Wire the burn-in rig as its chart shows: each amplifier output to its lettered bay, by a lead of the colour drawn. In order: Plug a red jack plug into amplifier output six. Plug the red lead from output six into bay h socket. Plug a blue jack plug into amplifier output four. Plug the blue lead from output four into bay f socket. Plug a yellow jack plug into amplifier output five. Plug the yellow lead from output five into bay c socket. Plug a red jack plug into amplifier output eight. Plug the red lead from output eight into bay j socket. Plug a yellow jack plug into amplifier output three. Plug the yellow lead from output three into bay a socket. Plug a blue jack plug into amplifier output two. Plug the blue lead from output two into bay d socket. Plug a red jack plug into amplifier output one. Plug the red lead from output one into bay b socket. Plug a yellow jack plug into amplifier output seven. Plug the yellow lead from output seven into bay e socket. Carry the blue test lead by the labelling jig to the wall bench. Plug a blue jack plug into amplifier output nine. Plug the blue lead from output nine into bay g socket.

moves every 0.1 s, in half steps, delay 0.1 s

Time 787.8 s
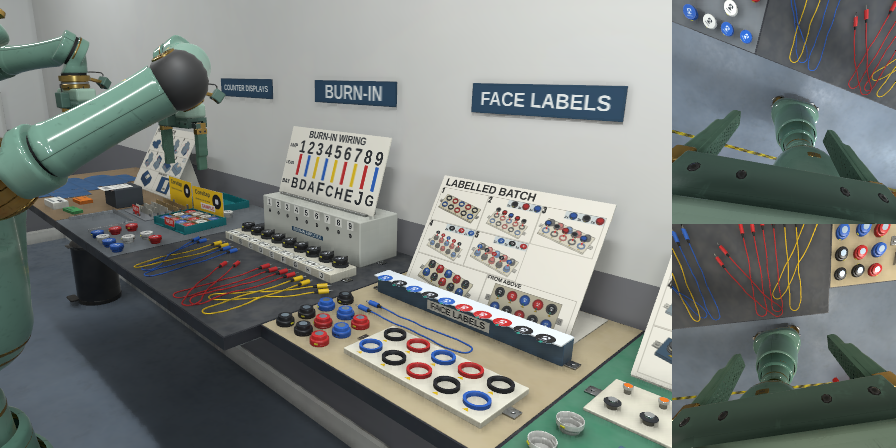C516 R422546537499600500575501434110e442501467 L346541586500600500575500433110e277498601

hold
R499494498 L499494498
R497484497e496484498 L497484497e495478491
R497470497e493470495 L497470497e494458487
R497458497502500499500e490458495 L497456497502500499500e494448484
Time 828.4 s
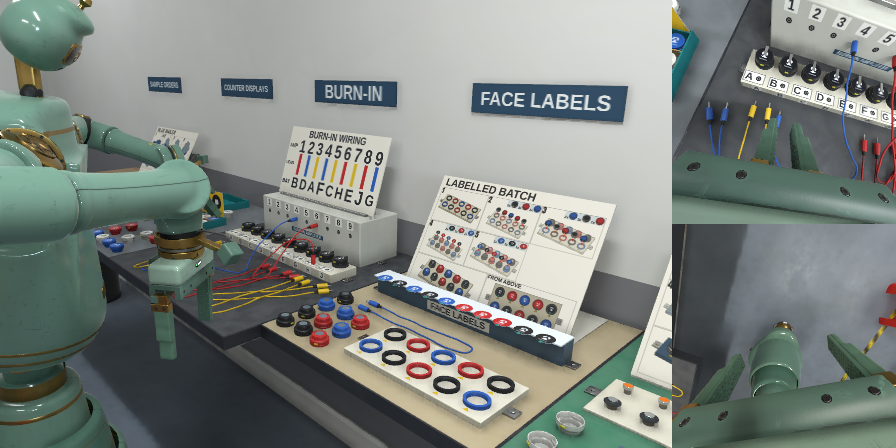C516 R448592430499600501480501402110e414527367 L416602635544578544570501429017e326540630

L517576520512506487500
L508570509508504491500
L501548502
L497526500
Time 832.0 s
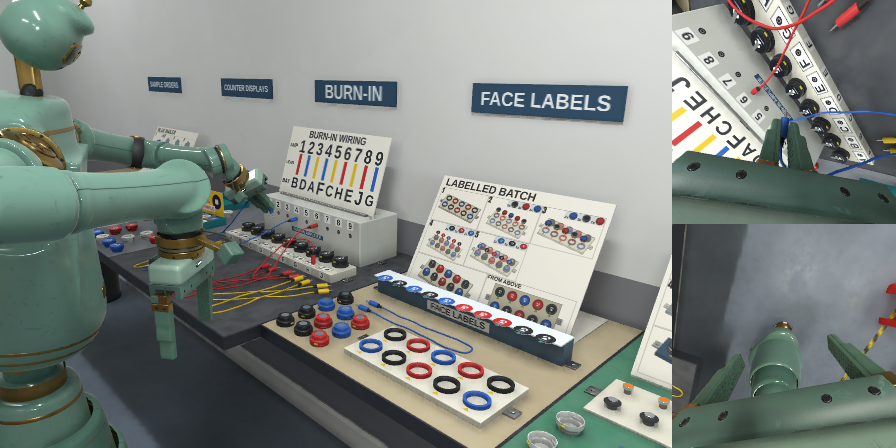C516 R448592430499600501480500402110e414527367 L459593619552571548416533543010e367553626

L530536482546562537500
L513560491532546528500
L504578499519526516500e508520491
L502584499507510505500e506526489
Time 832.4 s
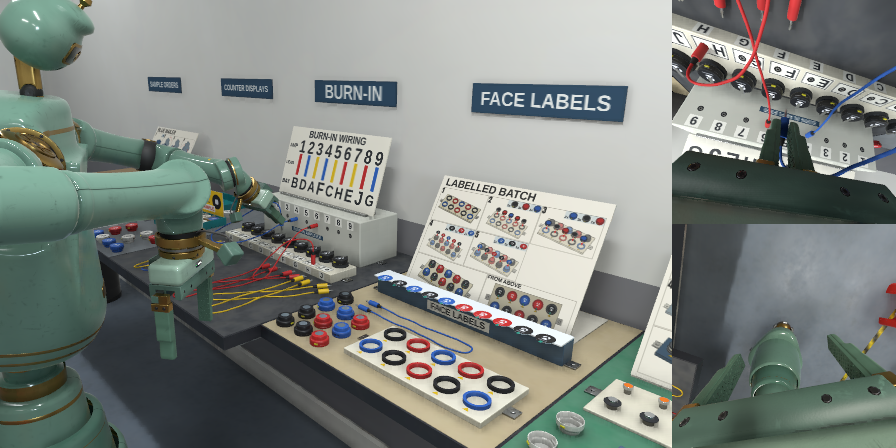C516 R448592431499600501480500402110e414527367 L464605617552571548433499574010e372556623

L502568496
L502544490500500500500
L511522482
L519508476
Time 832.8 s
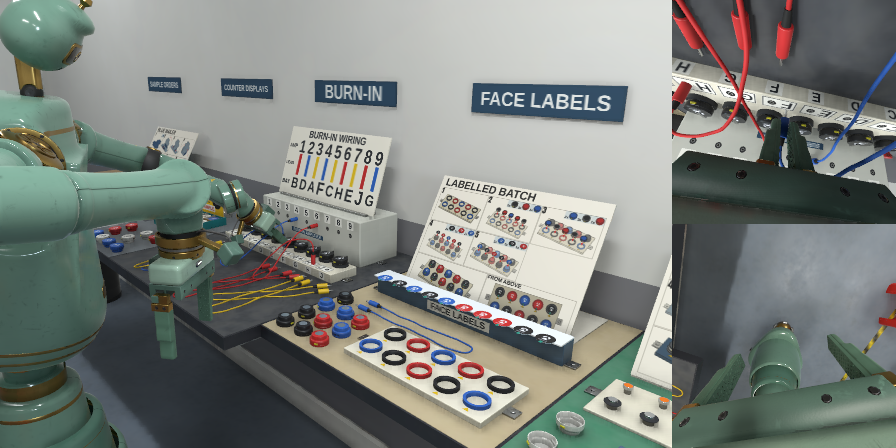C516 R448592430499600501480500402110e414527367 L466616615552570548434498575010e375560620

L517500477
L511498488
hold
L499498498
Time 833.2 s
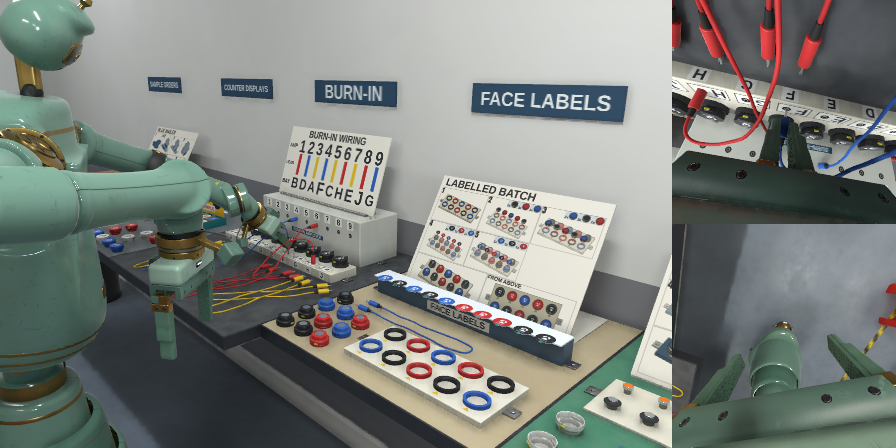C516 R448592430499600501480500402110e414527367 L468616612552570548434498575010e378561619

L499498498
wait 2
L500506500
L499512498
L499518498
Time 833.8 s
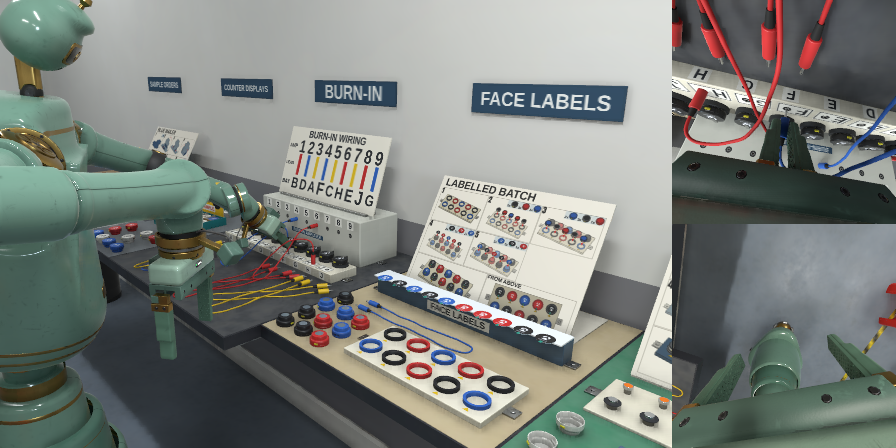C516 R448592430499600501480501402110e414527367 L468617611553570548434498575010e378562618

L500526500
L500530500
L500532500
L500530500
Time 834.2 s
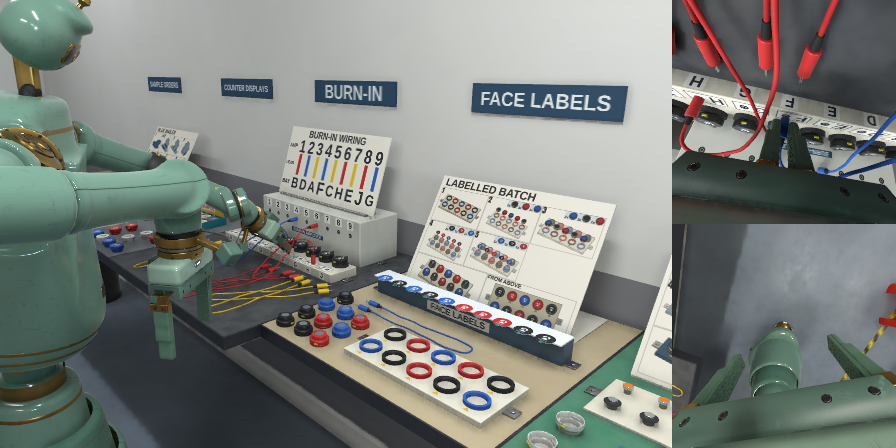C516 R448592430499600501480501402110e414527367 L468620611553569549434498575011e378564617

L499528498
hold
hold
hold
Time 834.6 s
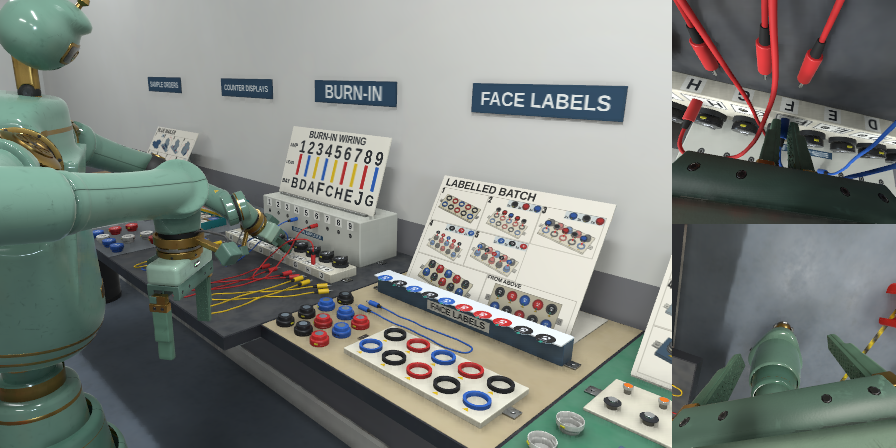C516 R448592430499600501480501402110e414527367 L469620611554568550434498575010e378564617

L499512498
L499500498
L499496498
hold
hold
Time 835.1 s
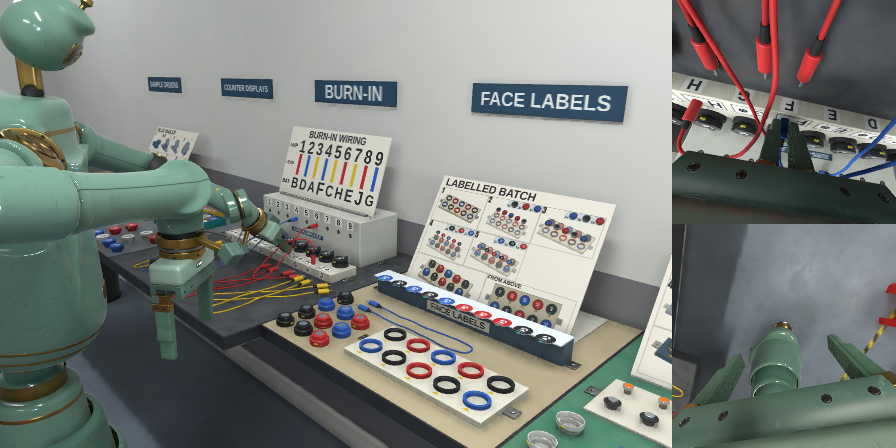C516 R448592431499600501480500402110e414527367 L469620612552570548434498575010e378563618

hold
L499496498499500498510
hold
hold
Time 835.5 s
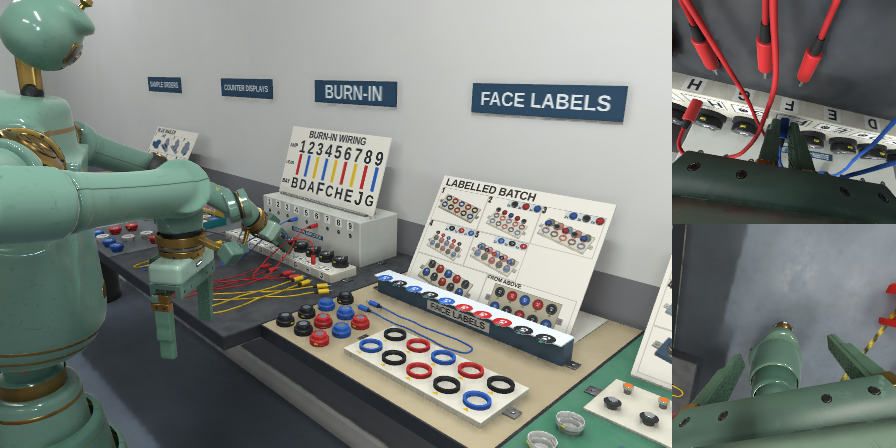C516 R448592430499600501480500402110e414527367 L469620611553570548434499575020e378563618

hold
L497498500
L488486492
L480470483497496497500
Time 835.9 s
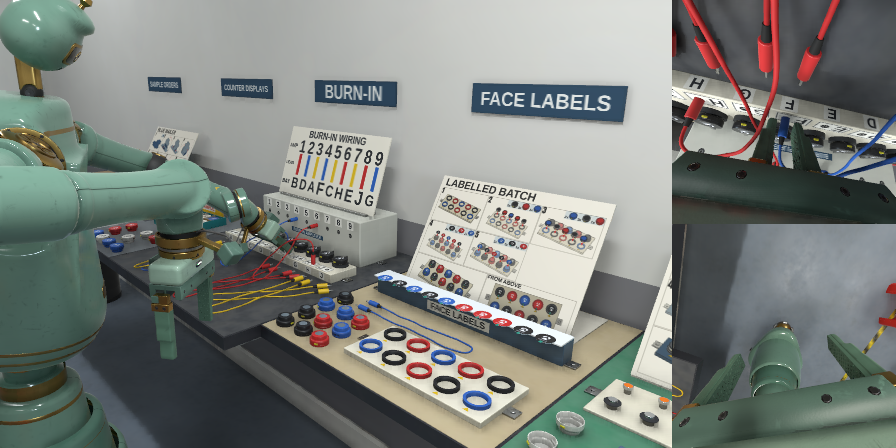C516 R448592430499600501480500402110e414527367 L467619611553570548434499575020e377563618

L476448478487482488500
L479428479473466478500
L490420479460448466500
L504424478449432457500e513498494
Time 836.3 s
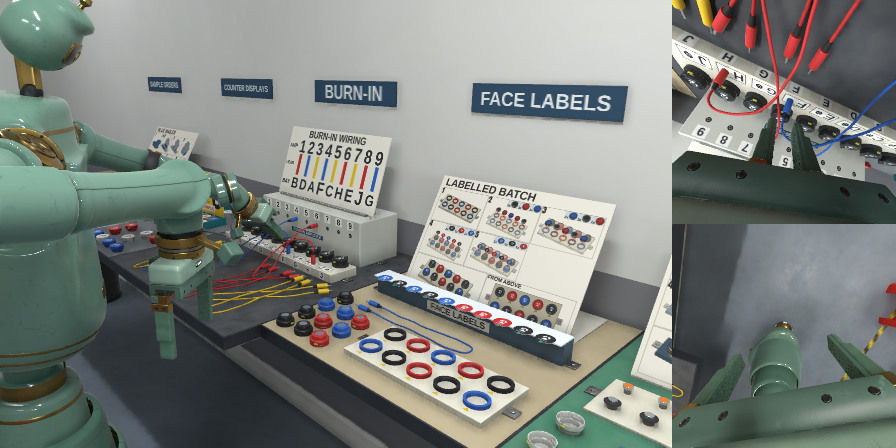C516 R448592430499600501480500402110e414527367 L463604606553570547420524554020e374561620

L517450467442424452500
L523478456440422449500
L523494451441422448500
L525498449441422448500
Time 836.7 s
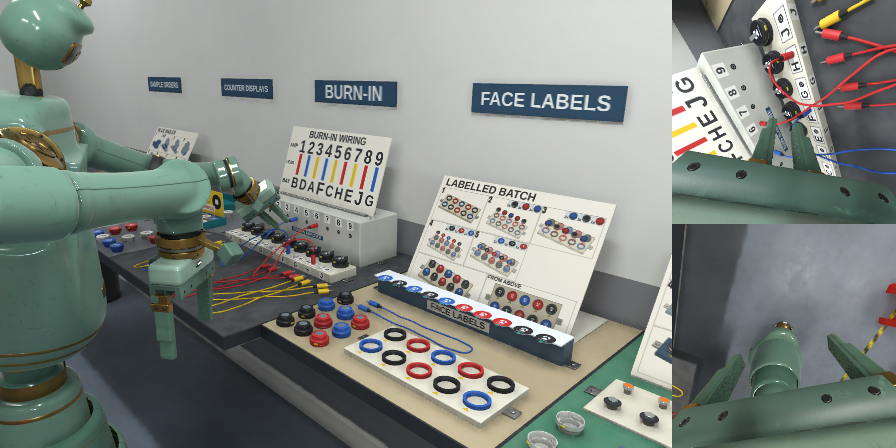C516 R448592430499600501480500402110e414527367 L468597597553570547426566485020e381568613

L525500449440422449500
L524500448440422449500
L525500449440422449500
L525502449440424449500
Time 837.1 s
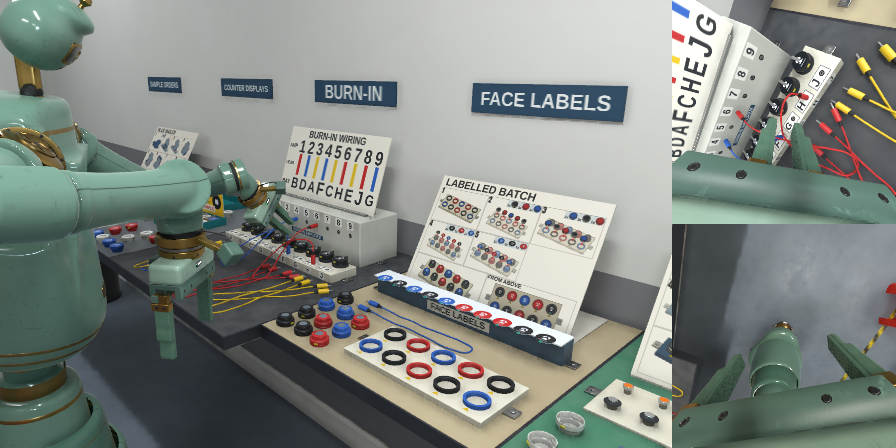C516 R448592430499600501480500402110e414527367 L474598585553571546483563424020e388579599

L522510452443424449500e517546427
L518522460443424449500e508542430
L512550474448432455500e490542445
L504576486457446463500e478538466
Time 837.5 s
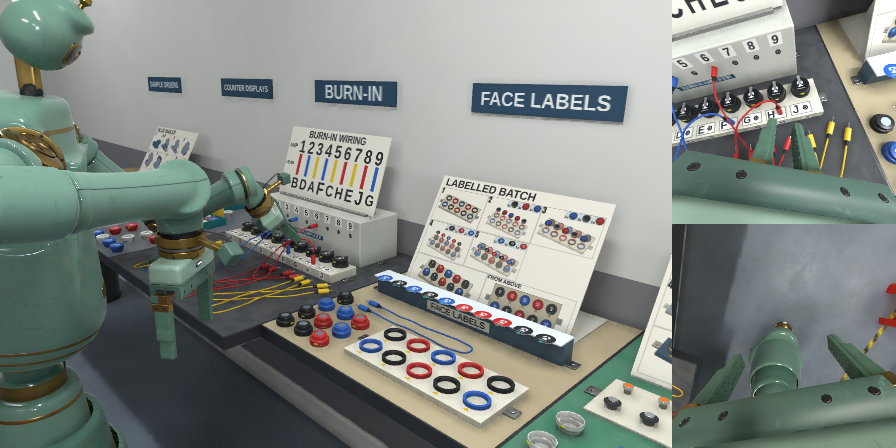C516 R448592430499600501480500402110e414527367 L478604577554571546548520414020e389589584

L502580493471464475500e476528484
L502570499485482486500e480516496
L500548500e487506503
L498526501499500498500
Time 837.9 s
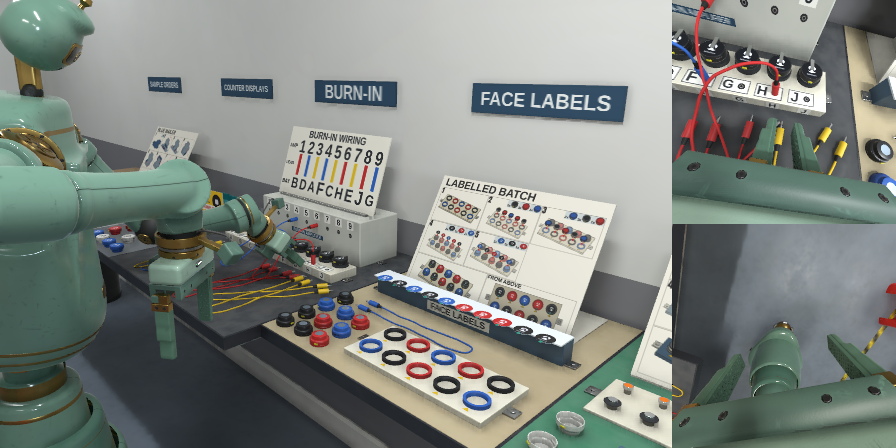C516 R448592430499600501480500402110e414527367 L479619576554570547564502423020e385593582

L497510500
hold
hold
hold
L495508494
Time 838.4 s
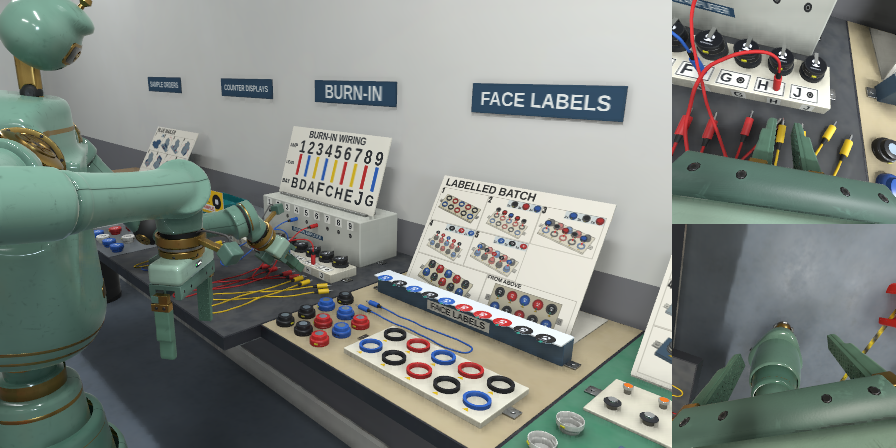C516 R448592430499600501480500402110e414527367 L478620576554570546564501423020e385594582

L490518488
L488526486
L491528489
L500522503
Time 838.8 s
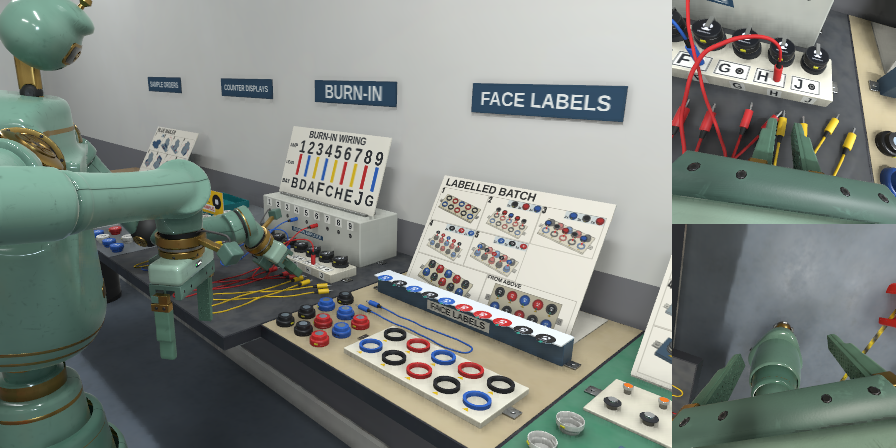C516 R448592430499600501480500402110e414527367 L476625574554570546564501423020e382596581

L509514513
L510508515
L508504509
L504502505
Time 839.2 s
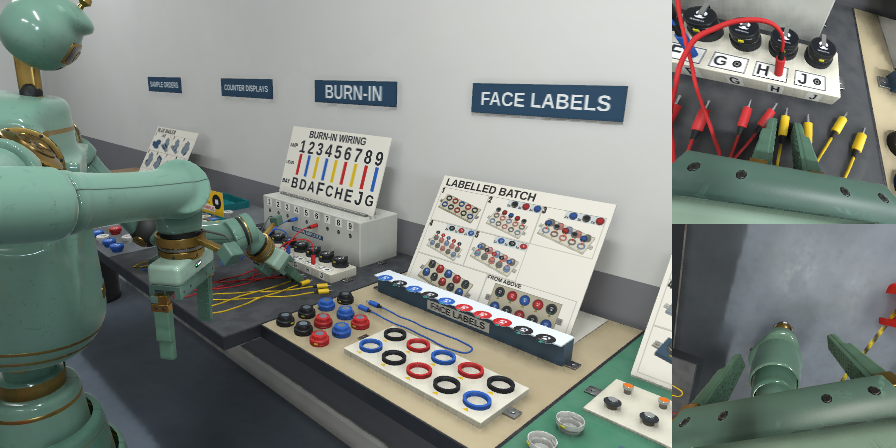C516 R448592430499600501480501402110e414527367 L478627576554570546564501423020e383595582

hold
hold
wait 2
L501502502500502500479
hold
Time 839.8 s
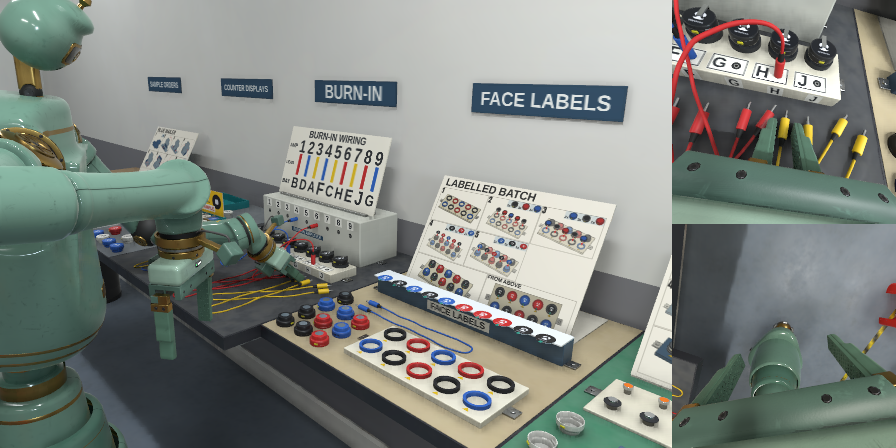C516 R448592430499600501480501402110e414527367 L478627576554570546564501423020e383595582

hold
hold
L500500500
L500484500
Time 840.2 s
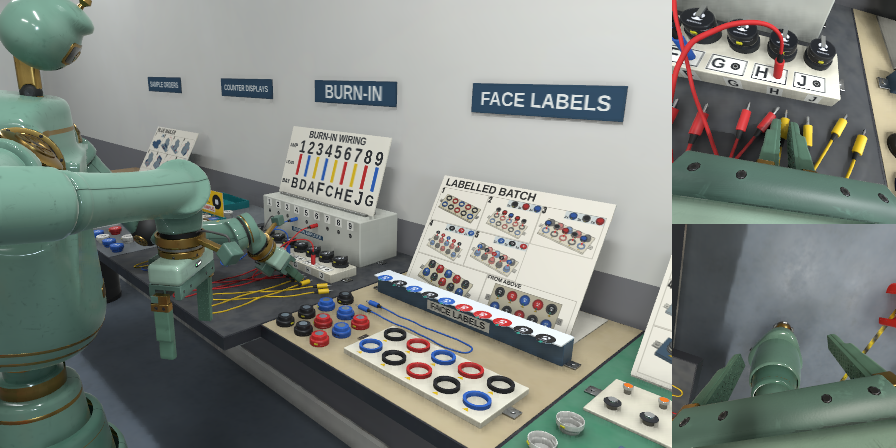C516 R448592430499600501480501402110e414527367 L478627576555570546563501422010e383594582

L500460500
L500426500e514490501
L500400500e523486496
L500388500501498502500e529486485
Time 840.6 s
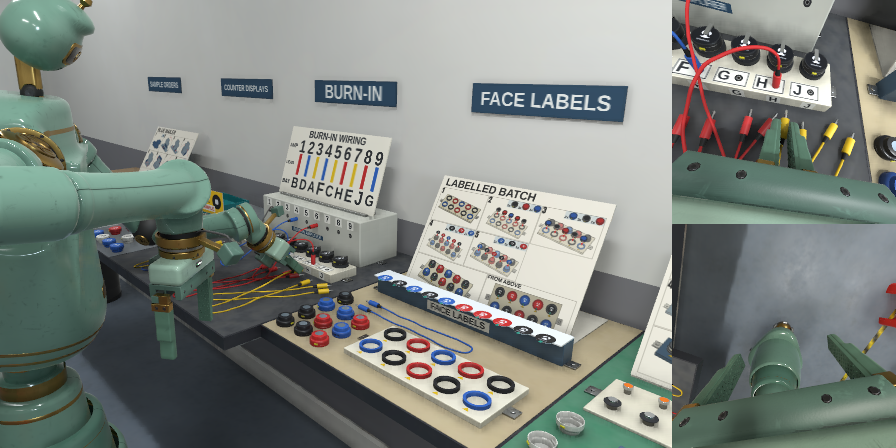C516 R448592430499600501480500402110e414527367 L478616576555570545563501422010e386593582

L498388504501496502500e534486476
L497386515e536482477
L495388534500496500500e535476486
L493396565e529470506
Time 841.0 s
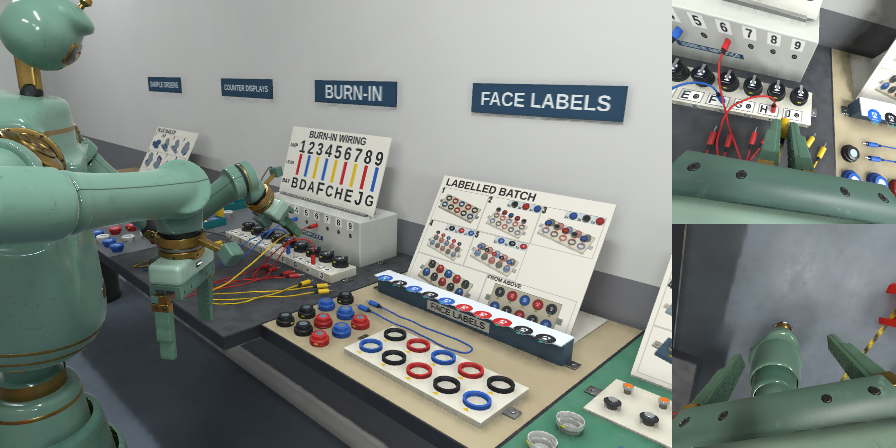C516 R448592430499600501480501402110e414527367 L478591578554571546564502423010e393589578

L492414592e519468531
L489456607500498500500e494476558
L488500611e469484574
L489534613502498499500e446492581
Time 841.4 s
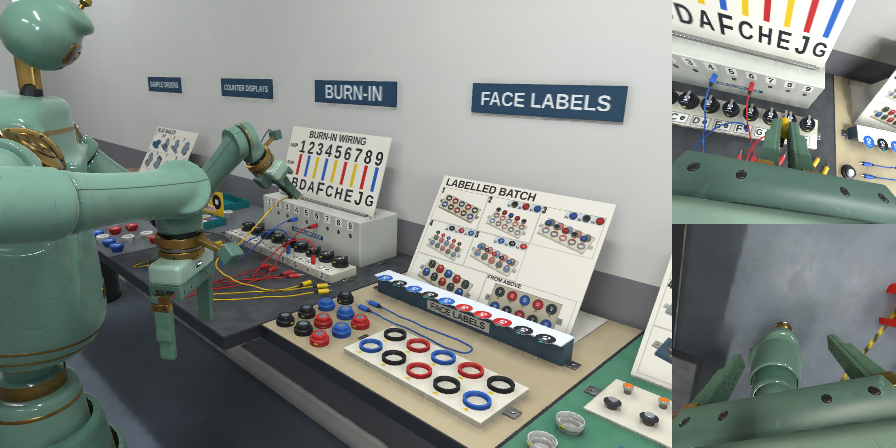C516 R448592430499600501480501402110e414527367 L476577599553571547565501424010e392584589

L488556611e436494576
L488566608
L488568603
L491570582
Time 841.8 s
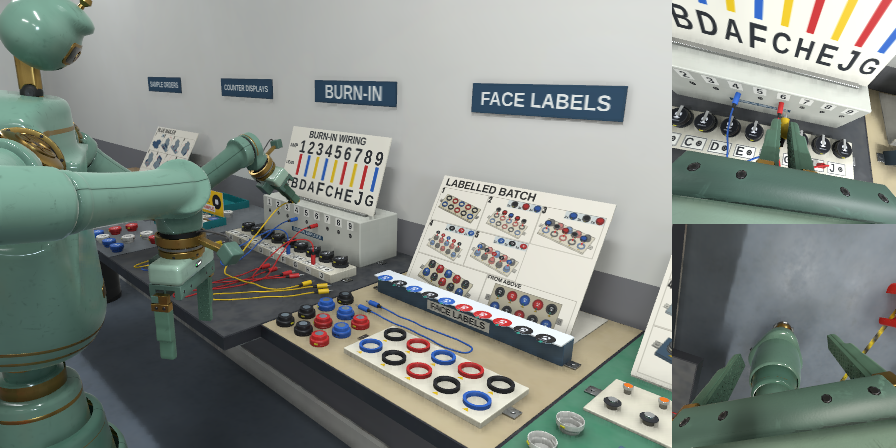C516 R448592430499600501480501402110e414527367 L474590623552571547566502425010e379582603

L495570555
L499566530
L504558510
L505536503
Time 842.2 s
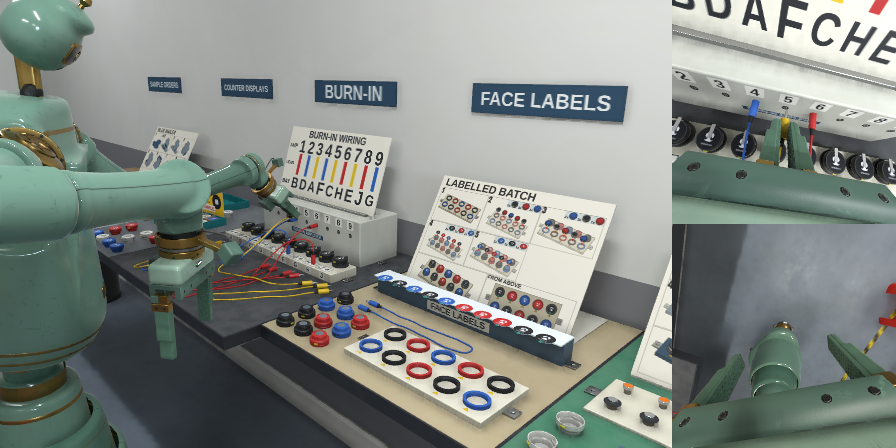C516 R448592430499600501480501402110e414527367 L473604634552571547566502425010e374584605

L504516502
L503506500
hold
hold
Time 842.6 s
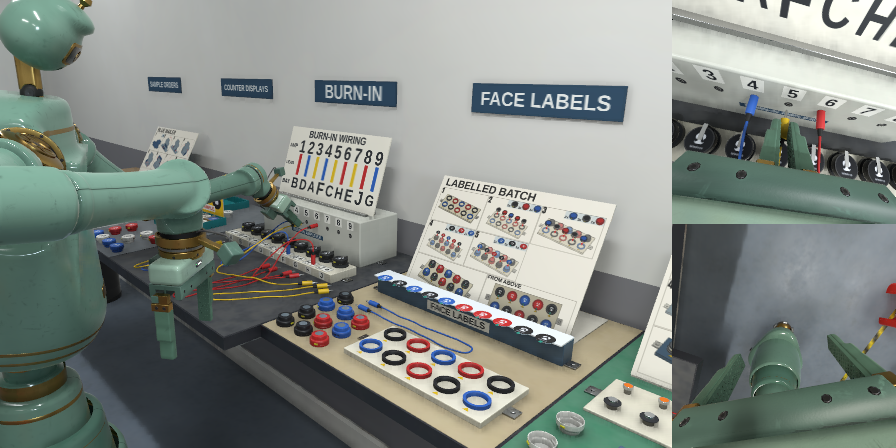C516 R448592430499600501480500402110e414527367 L474608635553571547566502425010e375584605

hold
L504498505
L511498509
L517498514
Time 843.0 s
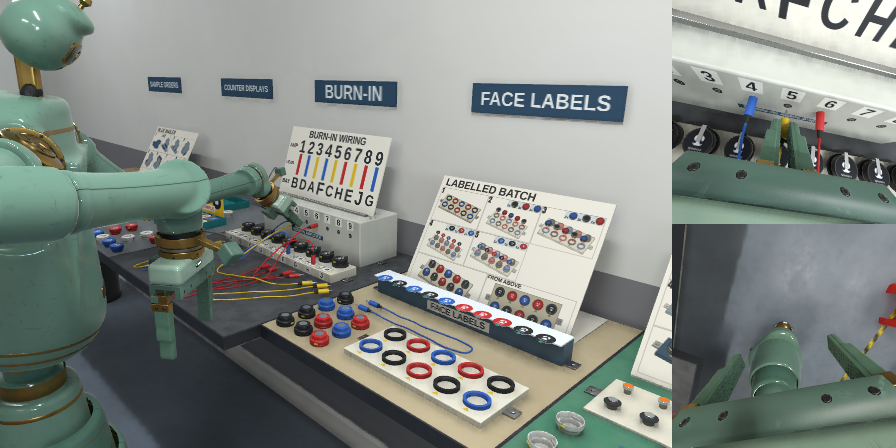C516 R448592430499600501480500402110e414527367 L475608636552571547566502425010e376583605

L520498517
L520498517
L521498519
L521498519
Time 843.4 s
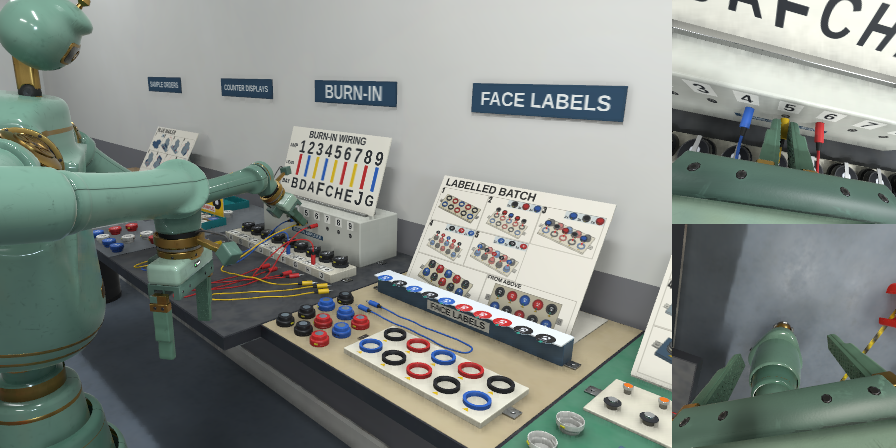C516 R448592430499600501480501402110e414527367 L479608639551572547566502425011e380581604

L515498514
L513498512
hold
hold
L505498506
